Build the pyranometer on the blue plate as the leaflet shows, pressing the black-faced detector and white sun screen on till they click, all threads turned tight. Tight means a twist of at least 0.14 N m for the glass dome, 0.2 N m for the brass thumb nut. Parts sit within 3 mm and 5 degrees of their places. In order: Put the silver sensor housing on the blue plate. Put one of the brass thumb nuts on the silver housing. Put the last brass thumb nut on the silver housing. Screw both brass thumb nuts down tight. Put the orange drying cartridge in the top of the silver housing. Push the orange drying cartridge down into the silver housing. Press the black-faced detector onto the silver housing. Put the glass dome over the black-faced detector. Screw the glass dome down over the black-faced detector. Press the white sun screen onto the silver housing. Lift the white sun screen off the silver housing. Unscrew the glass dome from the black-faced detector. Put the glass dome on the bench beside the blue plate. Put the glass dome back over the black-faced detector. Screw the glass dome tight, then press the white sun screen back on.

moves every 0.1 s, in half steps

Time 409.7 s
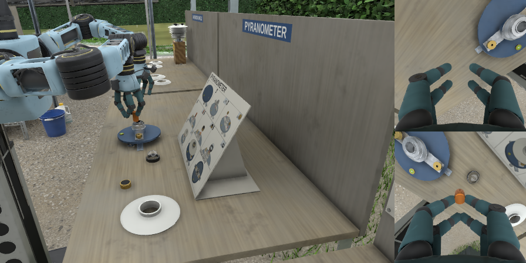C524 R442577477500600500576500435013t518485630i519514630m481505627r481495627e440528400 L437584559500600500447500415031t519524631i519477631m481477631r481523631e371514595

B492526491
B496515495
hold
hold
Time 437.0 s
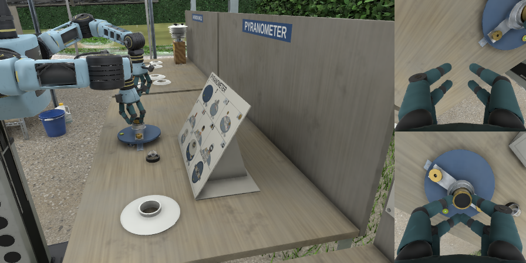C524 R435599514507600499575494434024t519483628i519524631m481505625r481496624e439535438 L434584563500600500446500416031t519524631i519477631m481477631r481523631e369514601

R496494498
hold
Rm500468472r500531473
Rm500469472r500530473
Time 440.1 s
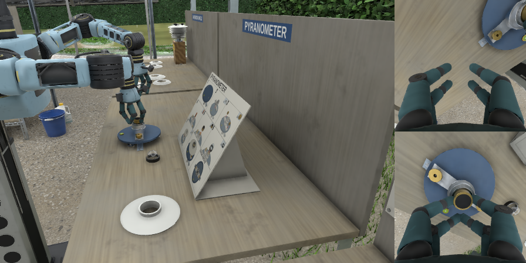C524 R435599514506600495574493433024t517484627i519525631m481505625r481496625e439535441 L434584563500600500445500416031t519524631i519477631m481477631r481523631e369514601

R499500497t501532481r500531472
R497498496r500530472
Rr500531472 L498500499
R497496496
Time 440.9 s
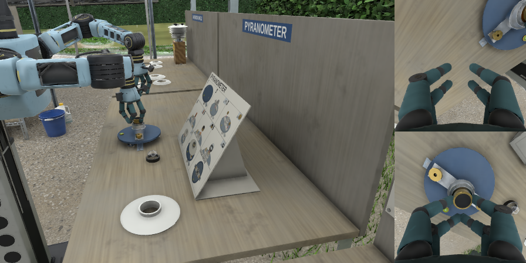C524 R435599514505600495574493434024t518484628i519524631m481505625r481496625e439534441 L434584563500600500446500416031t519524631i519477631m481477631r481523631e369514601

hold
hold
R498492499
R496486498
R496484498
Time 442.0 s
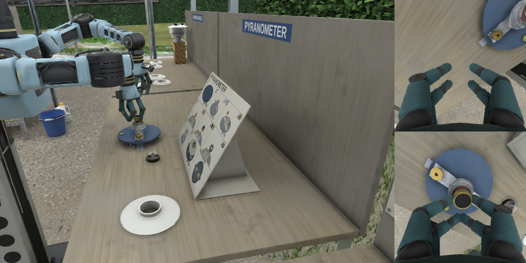C524 R435597514505600495574493434024t518484628i519524631m481505625r481496625e439533441 L434584563500600500445500416031t519524631i519477631m481477631r481523631e369514601

R499516497496500503500
R499524497
R499528497497500501500
R499526497
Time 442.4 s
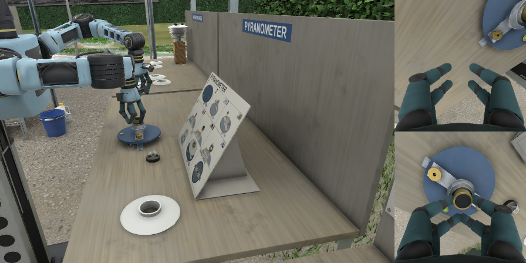C524 R435599514504600493574492434024t518484628i519524631m481505625r481496625e439535442 L434584563500600500445500416031t519524631i519477631m481477631r481523631e369514601

R497528496
R499534497
R500540496
R500542496
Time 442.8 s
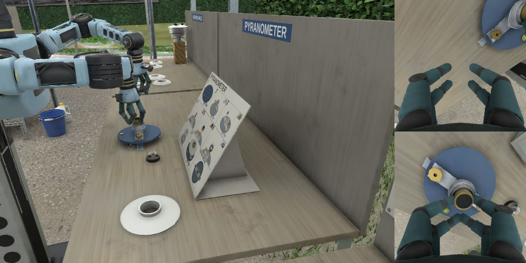C524 R434600514506600495574492434024t518486626i519526631m481505625r481496625e439535442 L433584563501600500445500416031t519524631i519477631m481477631r481523631e369514601

R501544494
R503544495
R504502500500500500500t500530483i500443457m500467472
L506502501
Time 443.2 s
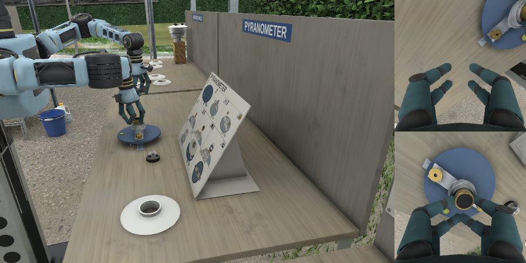C524 R434600514508600495574491434024t518486626i519526631m481505625r481496625e439535442 L433584563501600500445500416031t519524631i519477631m481477631r481523631e370514601

hold
hold
hold
R500504500i500445458m500467471
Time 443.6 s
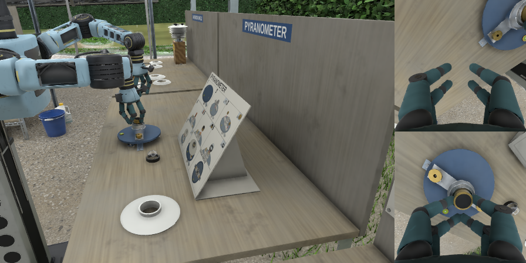C524 R435599514508600495574491433024t518485627i519525631m481505625r481496625e439535441 L434584563500600500445500416031t519524631i519477631m481477631r481523631e369514601

Rm500468471r500531472 L498500499
R499502497m500469471r500530472
R499500497t501532481
R497498496m500470471
R497498496
Ri500445459m500469472
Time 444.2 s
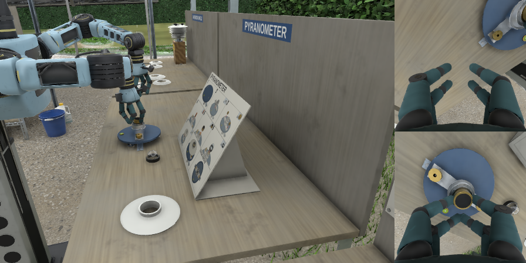C524 R435599514507600495574491433024t519484628i519525631m481505625r481496624e439534441 L434584563500600500446500416031t519524631i519477631m481477631r481523631e369514601

Rr500531472
hold
Rm500468472
Rm500469472r500530472
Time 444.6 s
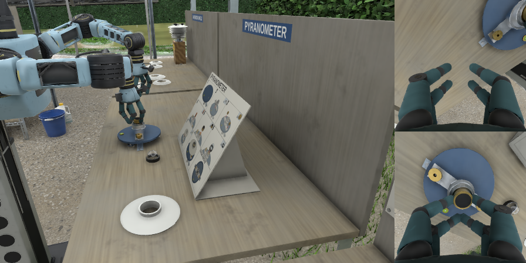C524 R435599514507600495574491433024t519484628i519525631m481505625r481496625e439534441 L434584563500600500446500416031t519524631i519477631m481477631r481523631e369514601

Rm500468473r500531473
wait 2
Rt500519491i500464483m500480487r500520487
Rt500502499i500496499m500498499r500502499
Rt500498500i500502500m500502500r500498500
Rt500496500i500503500m500503500r500496500
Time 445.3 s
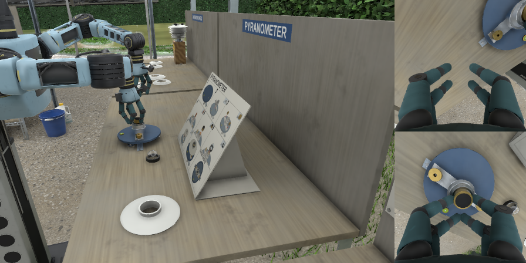C524 R435599514507600495574491434028t519482628i519527631m481507626r481494625e439534441 L434584563500600500445500416031t519524631i519477631m481477631r481523631e369514601

Rt500490501i500508499m500514502r500486502
Rt500486502i500509499m500518504r500482504
Rt500491503i500504500m500517504r500482505
Ri500498500m500512503r500487503
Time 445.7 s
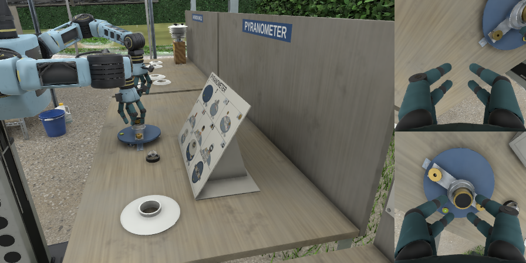C524 R435599514507600495574491434049t519470630i519534631m481523629r481478629e439534441 L434584563500600500445500416031t519524631i519477631m481477631r481523631e369514601

Rm500508502r500492502
hold
R499490497r500497501
R499474497501500503500
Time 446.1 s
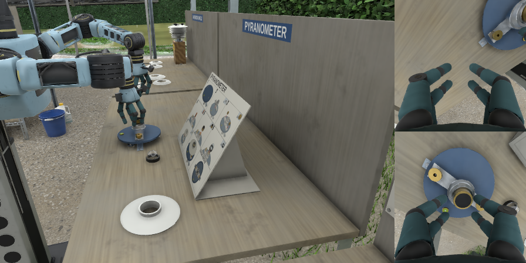C524 R435599514507600495574491434046t519469631i519531631m481530631r481470631e439534441 L434584563500600500445500416031t519524631i519477631m481477631r481523631e369514601

R501456494t500499500m500501500
R507444486503500504500
R517444470503500504500
R531456446
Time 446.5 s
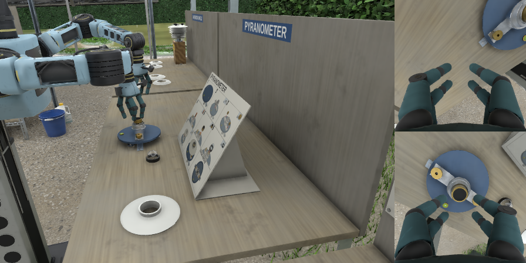C524 R436592512505600496574493433046t519469631i519531631m481531631r481469631e439531438 L434584563500600500445500416031t519524631i519477631m481477631r481523631e369514601

R543474421503500504500
R557494397
R567506381502500505500
R571514372
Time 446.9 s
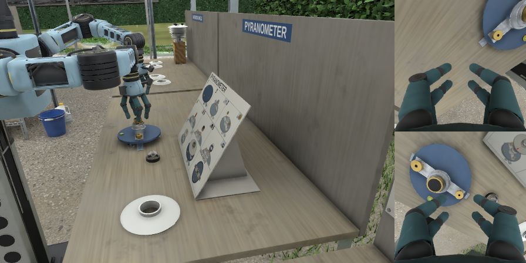C524 R443589499504600498574496433046t519469631i519531631m481531631r481469631e439531424 L434584563500600500445500416031t519524631i519477631m481477631r481523631e369514601

R571518372
R568524378501500503500
R559534393501500503500
R546546415501500503500
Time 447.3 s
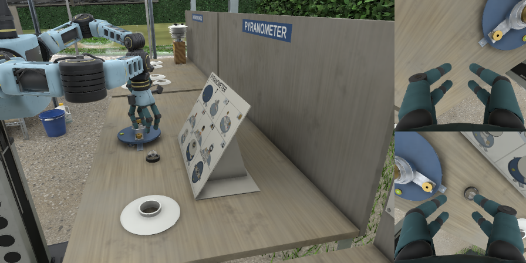C524 R454593480501600499575498433046t519469631i519531631m481531631r481469631e435533406 L434584563500600500445500416031t519524631i519477631m481477631r481523631e369514601

R530554443501500503500
R516558468501500503500
R505548485501500503500
R501532494
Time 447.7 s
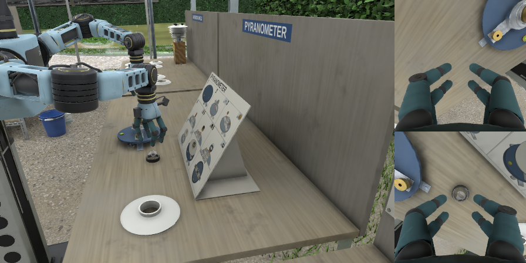C524 R458601473500600499575500434046t519469631i519531631m481531631r481469631e433536401 L434584563500600500446500416031t519524631i519477631m481477631r481523631e369514601

hold
hold
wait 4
R497498501
hold
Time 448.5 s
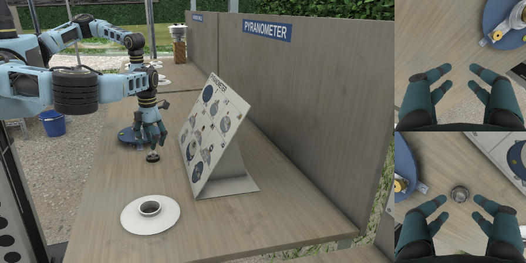C524 R458603473499600499575500433046t519469631i519531631m481531631r481469631e433537401 L434584563500600500445500416031t519524631i519477631m481477631r481523631e369514601

hold
R497500501
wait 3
R498514499t500498500i500502500m500503500r500497500
R498530499e502506505
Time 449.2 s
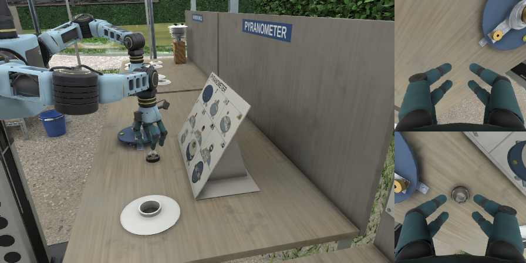C524 R458604473499600500575500433047t519468631i519531631m481531631r481469631e433537402 L434584563500600500445500416031t519524631i519477631m481477631r481523631e369514601

R498552499i500502500e504512511
R497566501
R497566501
R497554501
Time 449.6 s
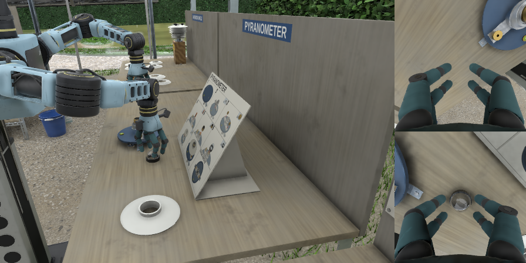C524 R458613473499600499575500433050t519467631i519533631m481533631r481467631e434540403 L434584563500600500445500416031t519524631i519477631m481477631r481523631e369514601

R498534499
hold
hold
hold
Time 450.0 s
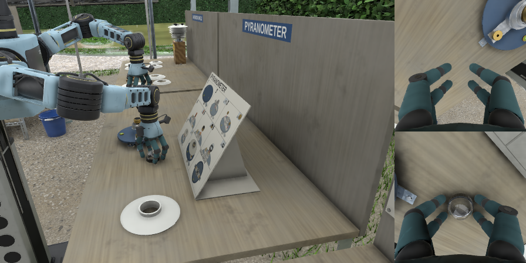C524 R458617473499600499575500433050t519467631i519533631m481533631r481467631e434542404 L434584563500600500445500416031t519524631i519477631m481477631r481523631e369514601

hold
Rt500505500i500495500m500495500r500505500
hold
Rt500505500i500495500m500495500r500505500
Rt500505500i500495500m500495500r500505500
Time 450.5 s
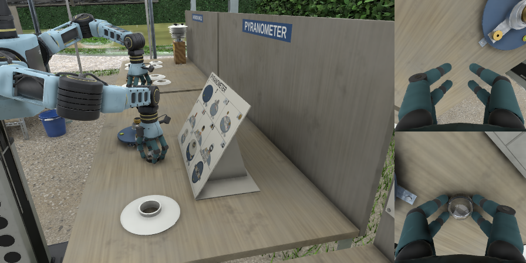C524 R458617473499600499575500433041t519472631i519529631m481529631r481471631e434542404 L434584563500600500446500416031t519524631i519477631m481477631r481523631e369514601

Rt500505500i500495500m500495500r500505500
Rt500505500i500495500m500495500r500506500
Rt499500500i500495500m500495500r500506500
Rt500505499i500493498m500493498r500507498
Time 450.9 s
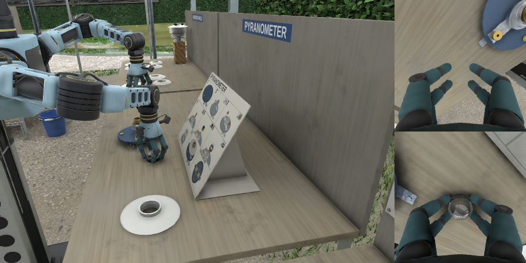C524 R458617473499600499575500433034t519475631i519525631m481526631r481475632e434542404 L434584563500600500445500416031t519524631i519477631m481477631r481523631e369514601

Rt500515495i500478492m500478492r500522492
Rt500520492i500471488m500471488r500529487
Rt500518493r500528488
hold
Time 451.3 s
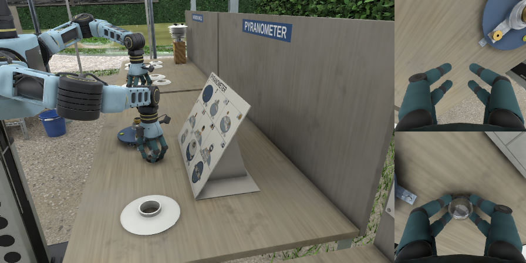C524 R458617473499600499575500433030t519478630i519524631m481524631r481477631e434542404 L434584563500600500445500416031t519524631i519477631m481477631r481523631e369514601

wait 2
R498498499
hold
R498494499
R498482499
R497464501500494500500
R496442503500482500500
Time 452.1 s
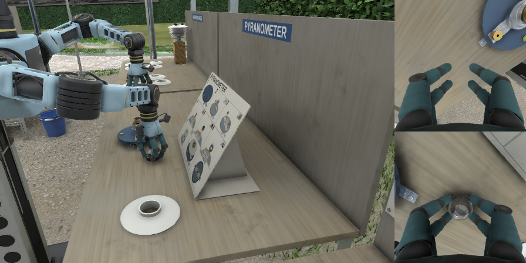C524 R458615473499600500575500434030t519478630i519524631m481524631r481477631e434541403 L434584563500600500445500416031t519524631i519477631m481477631r481523631e369514601

R494426508500464500500
R490412520500442500500
R484408532500424500500t499518494i500470487m500471487r500528488
R476410549502412501500t499520492i500467484m500467484r500532485
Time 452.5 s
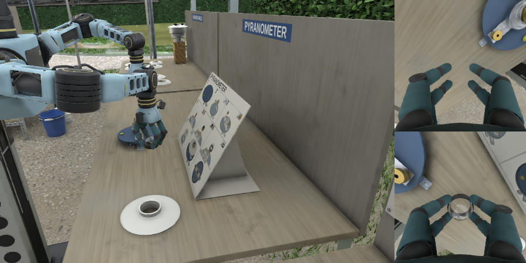C524 R457603475500600500589500455029t519478630i519524631m481524631r481477631e434536404 L434584563500600500445500416031t519524631i519477631m481477631r481523631e369514601

R470420561501404503500t499522491i500464482m500464482r500535483
R466434570499398502500t499524490i500462480m500463480r500537481
R464444574499396502500
R461450575500394500500
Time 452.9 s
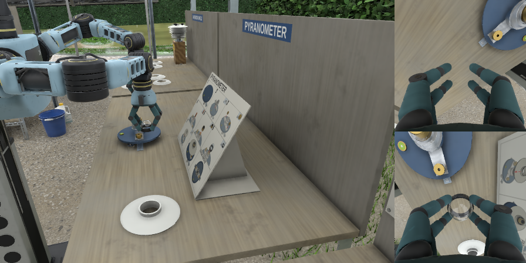C524 R453592486499600499600501506029t519478630i519523631m481523630r481478631e437532411 L434584563500600500445500416031t519524631i519477631m481477631r481523631e369514601

R461450576502394501500e514474571
R461452576502394501500
R460452578502394501500
R461452581502396501500
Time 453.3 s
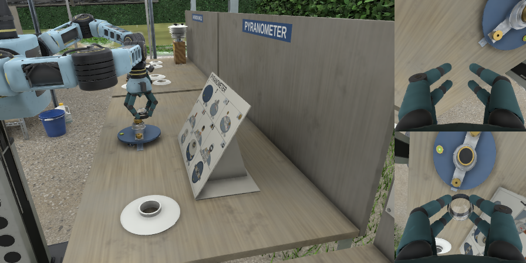C524 R447584498499600499581501559029t519478630i519523631m481523630r481478631e439529422 L434584563500600500445500416031t519524631i519477631m481477631r481523631e369514601

R460452583502400501500
R460460583502412501500
R461472576502424501500
R468496560503442499500
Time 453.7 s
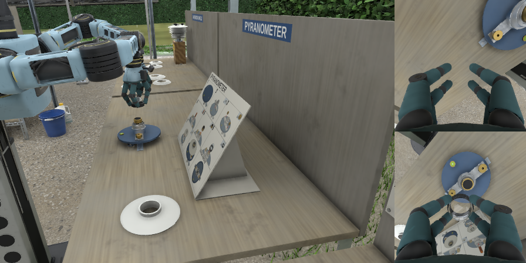C524 R441578511499600499543501590029t519478630i519523631m481523630r481478631e439526435 L434584563500600500445500416031t519524631i519477631m481477631r481523631e369514601

R475518541501456498500
R485536522501472498500
R491542509
R496532503
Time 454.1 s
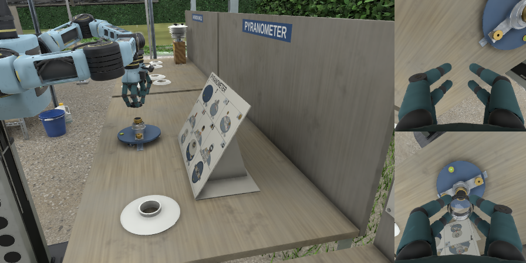C524 R439582516500600499525501597029t519478630i519523631m481523630r481478631e439528440 L434584563500600500445500416031t519524631i519477631m481477631r481523631e369514601

R498518499
hold
hold
hold
hold
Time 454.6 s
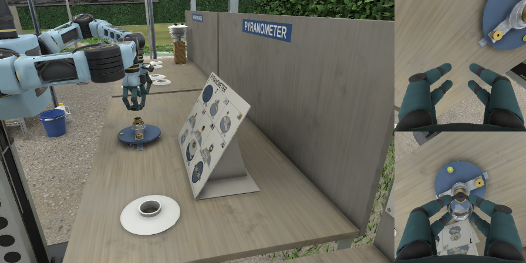C524 R439584517500600499524501597029t519478630i519523631m481523630r481478631e439529440 L434584563500600500446500416031t519524631i519477631m481477631r481523631e369514601

hold
hold
R498498495
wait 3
R499500497
hold
hold
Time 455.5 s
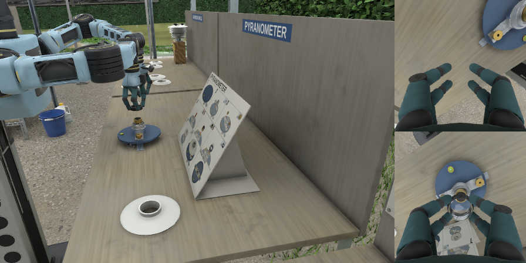C524 R439584516500600499524501597029t519478630i519523631m481523630r481478631e439529440 L434584563500600500445500416031t519524631i519477631m481477631r481523631e369514601

R499518497
R499538497
R499556497502500501500
R499560497
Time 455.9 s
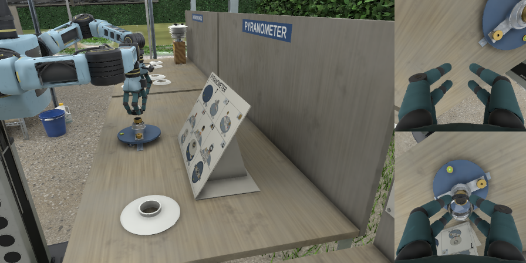C524 R439590516500600499524501597029t519478630i519523631m481523630r481478631e439531440 L434584563500600500445500416031t519524631i519477631m481477631r481523631e369514601

R498554499
R499542497
R498532499
R497524496
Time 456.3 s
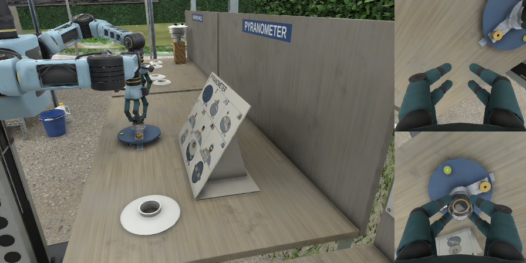C524 R439597516500600500524500597029t519478630i519523631m481523630r481478631e439535440 L434584563500600500445500416031t519524631i519477631m481477631r481523631e369514601

R499520497
R499516497
R498510499
hold
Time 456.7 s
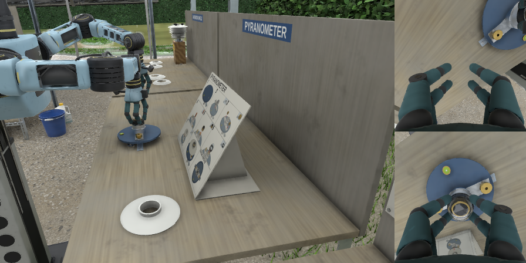C524 R439599516500600500524500597029t519478630i519523631m481523630r481478631e439536440 L434584563500600500446500416031t519524631i519477631m481477631r481523631e369514601

hold
hold
R499504497499548502500t499521493i501465483m501466484r501533484
R497504496497598501500t499517495i501470487m501472488r501528488
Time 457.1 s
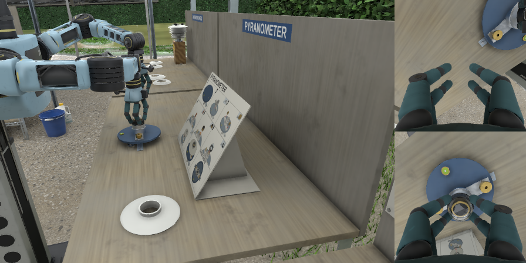C524 R439599516500600500533500594029t519478630i519523631m481523630r481478631e439536440 L434584563500600500445500416031t519524631i519477631m481477631r481523631e369514601

R497504496497640501500t499514496i501474490m501476491r501524491
R497506496498658499500t499512496i501477491m501479492r501521492
R497506496498664499500t499511497i501479492m501481493r501519493
R497506496498668499500t499510497i501481493m501483494r501518494
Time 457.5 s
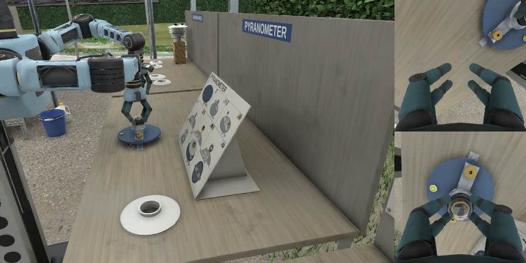C524 R439599516500600499591501541030t519477630i519524630m481523630r481477631e439537440 L434584563500600500445500416031t519524631i519477631m481477631r481523631e369514601

R497504496498668499500t499509498i501482494m501484495r501517495
R497504496498668499500i501483494m501484495r501516495
R497504496498668499500i501484495m501485496r501515495
R497506496498668499500t499508498i501484495m501485496r501515495
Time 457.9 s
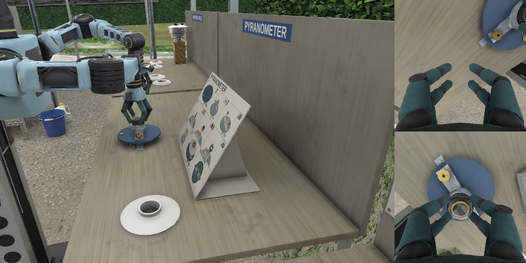C524 R439599516499600499589500455031t519477631i519524630m481524630r481477631e439538440 L434584563500600500445500416031t519524631i519477631m481477631r481523631e369514601

R497506496498668499500i501484495m501486496r501514495e500500500
R496506498498668499500i501485495m501486496r501514496
R496504498498668499500i501485495m501486496r501514496
R496504498498668499500i501485495m501486496r501514496
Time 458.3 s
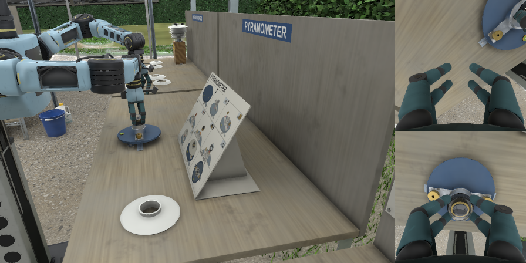C524 R439599516499600500521500402031t519477631i519524630m481524630r481477631e439537440 L434584563500600500446500416031t519524631i519477631m481477631r481523631e369514601

R496504498497668501500i501485495m501486496r501514496
R496506498497666501500i501485495m501486496r501514496
R498506499497666501500i501485495m501486496r501514496
R498504499498668499500i501485496m501486496r501514496
